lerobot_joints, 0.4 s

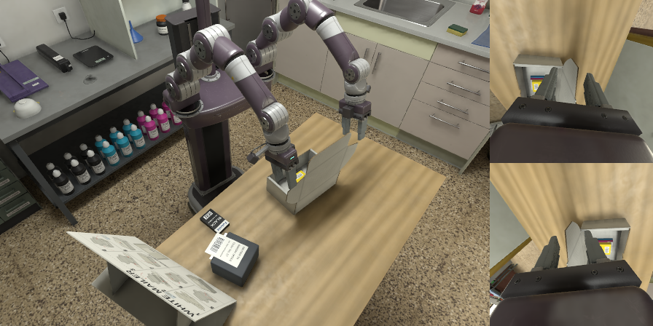R joints -4 39 -6 88 2 42 -89, 588 -144 227, 28 5 -96, -96 -2 -28, 49. L joints 1 33 2 87 3 42 -91, 578 187 227, 27 -3 -96, 96 4 27, 51. Torso joints 743. Base. Camera 1009 -612 993, -54 40 -74, 61 79 -1
{"right_j1.pos": -4.2, "right_j2.pos": 38.6, "right_j3.pos": -5.5, "right_j4.pos": 88.5, "right_j5.pos": 2.1, "right_j6.pos": 41.9, "right_j7.pos": -88.9, "right_grip.pos": 52, "left_j1.pos": 0.7, "left_j2.pos": 33.3, "left_j3.pos": 1.7, "left_j4.pos": 87.5, "left_j5.pos": 3.2, "left_j6.pos": 41.5, "left_j7.pos": -91.1, "left_grip.pos": 55, "t1.pos": 743.5, "forward.pos": 0.0, "left.pos": 0.0, "turn_left.pos": 0.0}

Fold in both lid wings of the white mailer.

{"right_j1.pos": -4.2, "right_j2.pos": 41.0, "right_j3.pos": -5.2, "right_j4.pos": 86.7, "right_j5.pos": 1.9, "right_j6.pos": 42.2, "right_j7.pos": -88.7, "right_grip.pos": 48, "left_j1.pos": 0.7, "left_j2.pos": 36.1, "left_j3.pos": 1.8, "left_j4.pos": 85.3, "left_j5.pos": 3.0, "left_j6.pos": 42.3, "left_j7.pos": -91.0, "left_grip.pos": 48, "t1.pos": 743.4, "forward.pos": 0.0, "left.pos": 0.0, "turn_left.pos": 0.0}
